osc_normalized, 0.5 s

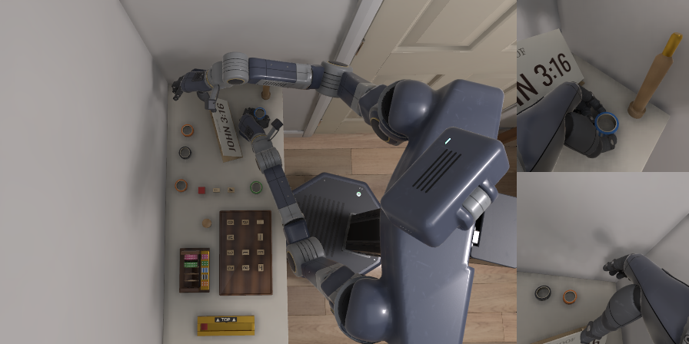R 602 -212 191, 3 26 -97, 99 -11 0, 96, tips 15 -12 123, 21 106 124, 4 106 125, -13 107 122, -28 104 102. L 421 -276 14, -17 -65 -75, -97 26 -1, 22, tips 15 -21 124, 15 -72 125, 6 -44 72, -10 -40 63, -21 -39 57. Base. Camera 322 128 1405, 4 -15 -99, -97 -24 0

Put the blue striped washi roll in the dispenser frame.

[0.000, 0.000, 0.000, 0.000, 0.000, 0.000, -1.00, 0.000, 0.000, 0.000, 0.000, 0.000, 0.000, 0.000, 0.000, 0.000, 0.000, 0.000, 0.000, 0.000, 0.000, 0.000, -0.163, 0.306, 0.214, 0.280, 0.006, 0.087, 0.86, -0.006, 0.033, 0.006, -0.003, -0.029, 0.007, 0.000, -0.001, -0.032, 0.001, -0.005, -0.024, 0.000, -0.009, -0.019, 0.000, 0.000, 0.000]
